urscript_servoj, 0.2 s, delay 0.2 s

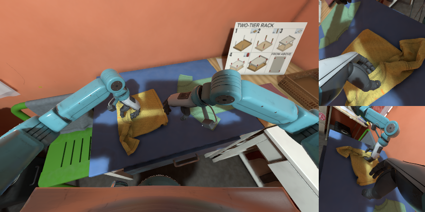R joints 60 41 -61 130 57 -74 18, 394 -65 913, 0 0 -100, 50 87 0, 47, tips 15 16 124, 21 78 125, 4 78 125. L joints 53 30 -54 100 56 -94 -20, 449 159 810, -14 45 -88, -26 85 47, 32, tips 15 -23 124, 21 -70 125, 4 -71 125. Torso joints 272. Base. Head 0 55. Camera 154 0 1316, 57 0 -82, 0 -100 0
servoj([1.0474, 0.7121, -1.0583, 2.2771, 0.9959, -1.2893, 0.3150]) # right
rq_move(130) # right
set_thumb([0.015, 0.016, 0.124]) # right
set_index([0.021, 0.078, 0.125]) # right
set_middle([0.004, 0.078, 0.125]) # right
servoj([0.9336, 0.5220, -0.9496, 1.7374, 0.9779, -1.6443, -0.3443]) # left
rq_move(170) # left
set_thumb([0.015, -0.023, 0.124]) # left
set_index([0.021, -0.070, 0.125]) # left
set_middle([0.004, -0.071, 0.125]) # left
set_torso([0.272])
set_base([0.000, 0.000, 0.0000])
set_head([-0.0010, 0.9586])

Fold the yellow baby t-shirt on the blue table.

rq_move(131) # right
servoj([0.9249, 0.5444, -0.9428, 1.7491, 0.9844, -1.6394, -0.3541]) # left
rq_move(200) # left
set_thumb([0.015, -0.030, 0.124]) # left
set_index([0.021, -0.067, 0.125]) # left
set_middle([0.004, -0.067, 0.125]) # left
set_head([-0.0021, 0.9584])
